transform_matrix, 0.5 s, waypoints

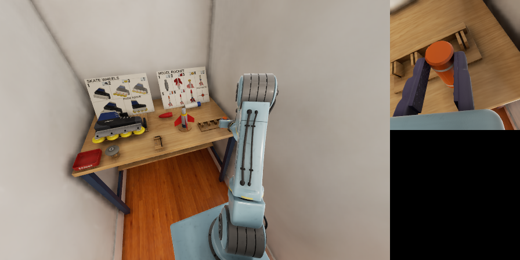R 585 -258 96, 94 -17 -31, -21 -97 -11, 30. Camera 18 158 617, 70 -24 -67, -32 -95 0
matrix: 0.285 -0.209 0.935 0.585 -0.165 -0.972 -0.167 -0.258 0.944 -0.106 -0.312 0.096; gripper: 0.030

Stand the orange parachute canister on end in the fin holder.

matrix: 0.258 -0.136 0.956 0.581 -0.037 -0.991 -0.131 -0.259 0.965 -0.001 -0.261 0.071; gripper: 0.000
